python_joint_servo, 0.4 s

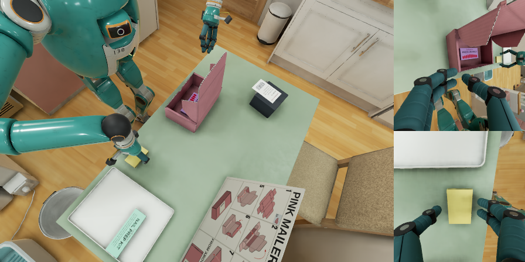R joints 63 80 -54 112 -98 80 46, 434 -326 31, 1 0 -100, -100 -3 -1, 67, tips 0 -43 145, 12 41 147, -12 41 147. L joints 74 95 -58 131 -75 44 -43, 418 177 165, 24 -57 -78, -13 -82 56, 8, tips 0 13 146, 12 -12 146, -12 -12 146. Torso joints 444. Base. Camera 684 -423 717, -15 41 -90, 84 53 10
right.servo_j([1.099, 1.401, -0.947, 1.961, -1.705, 1.399, 0.796])
right.gripper.move(0.067)
right.move_thumb(0.000, -0.043, 0.145)
right.move_index(0.012, 0.041, 0.147)
right.move_middle(-0.012, 0.041, 0.147)
left.servo_j([1.288, 1.653, -1.006, 2.280, -1.314, 0.760, -0.744])
left.gripper.move(0.008)
left.move_thumb(0.000, 0.013, 0.146)
left.move_index(0.012, -0.012, 0.146)
left.move_middle(-0.012, -0.012, 0.146)
torso.move(0.444)
base.move(0.000, 0.000, 0.000)

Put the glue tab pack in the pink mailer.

right.servo_j([1.080, 1.383, -0.960, 1.949, -1.734, 1.377, 0.798])
right.gripper.move(0.041)
right.move_thumb(0.000, -0.028, 0.145)
right.move_index(0.012, 0.028, 0.147)
right.move_middle(-0.012, 0.028, 0.147)
left.move_thumb(0.000, 0.013, 0.145)
left.move_middle(-0.012, -0.012, 0.147)
